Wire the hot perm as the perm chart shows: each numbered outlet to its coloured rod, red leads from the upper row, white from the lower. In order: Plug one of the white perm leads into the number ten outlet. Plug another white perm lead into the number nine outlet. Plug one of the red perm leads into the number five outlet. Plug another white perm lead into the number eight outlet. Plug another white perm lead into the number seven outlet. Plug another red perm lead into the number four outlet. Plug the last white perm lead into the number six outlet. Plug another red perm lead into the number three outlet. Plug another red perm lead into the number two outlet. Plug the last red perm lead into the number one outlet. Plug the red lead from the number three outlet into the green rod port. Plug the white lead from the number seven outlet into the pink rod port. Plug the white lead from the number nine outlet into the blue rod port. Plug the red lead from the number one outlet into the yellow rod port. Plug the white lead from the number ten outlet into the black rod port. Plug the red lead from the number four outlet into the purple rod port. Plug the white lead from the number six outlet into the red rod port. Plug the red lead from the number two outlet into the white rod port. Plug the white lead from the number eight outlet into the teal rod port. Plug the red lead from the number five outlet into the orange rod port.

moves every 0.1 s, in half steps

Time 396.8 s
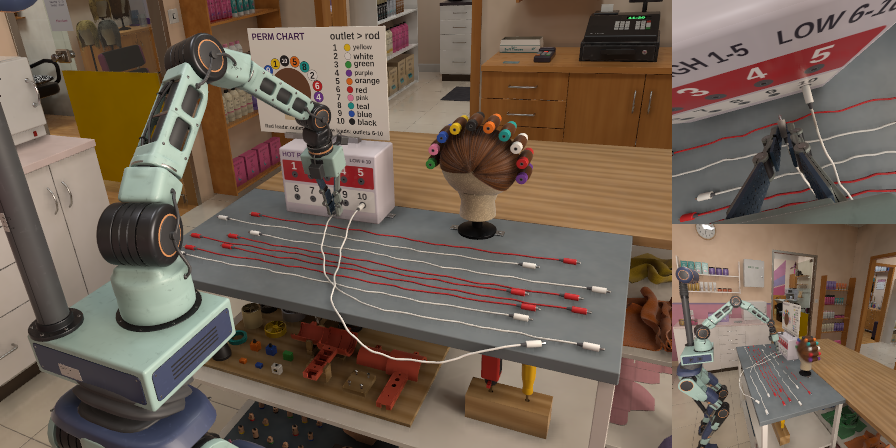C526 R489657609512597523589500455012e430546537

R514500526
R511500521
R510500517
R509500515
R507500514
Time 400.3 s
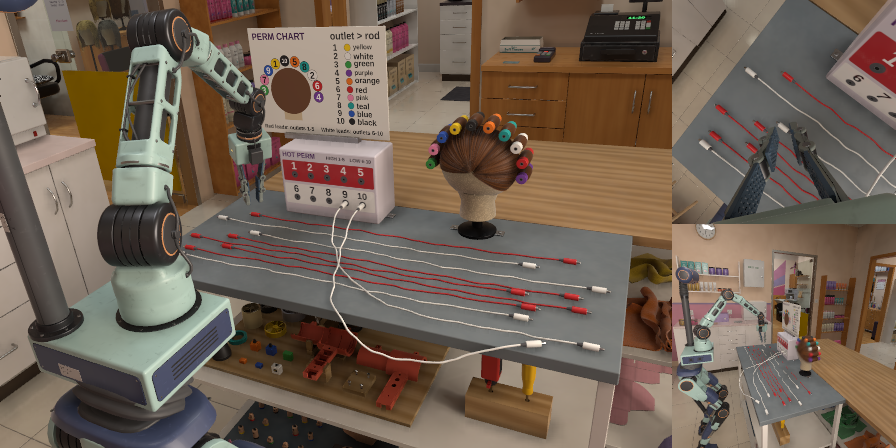C526 R432646610488597523588500548022e419532524

R411516501499462502500
R415518502499462502500
R415522502499462502500
R415524500499464502500
R415526500502464501500
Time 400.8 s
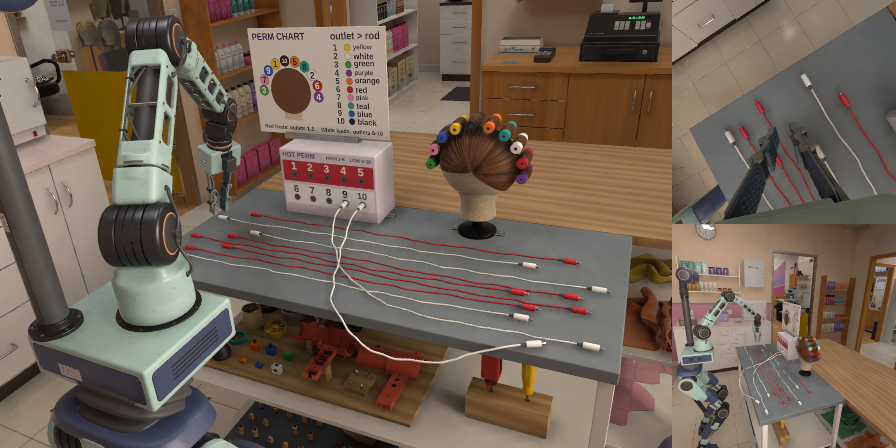C526 R408652610480597516565500576022e416534527

R421528502502464501500
R433530503499468502500e483522525
R446532502499474502500
R465532501500486500500
R481526501502494501500
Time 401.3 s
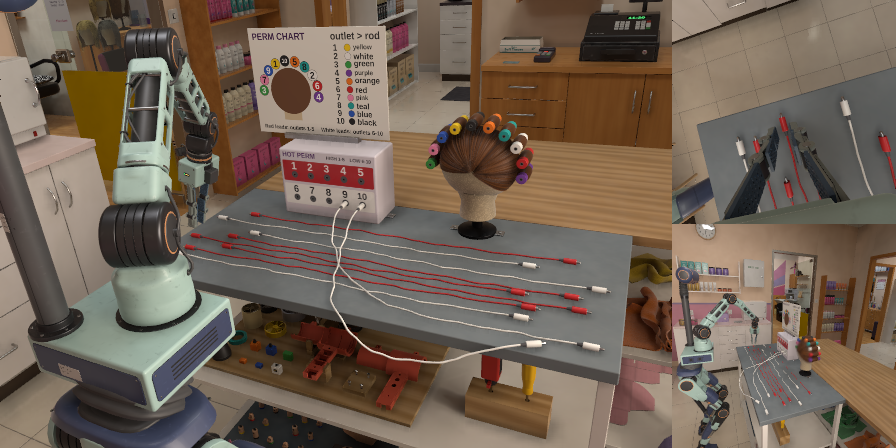C526 R394660611477597511546500589022e412540533

R492516500
hold
R500500500
hold
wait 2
R500514500
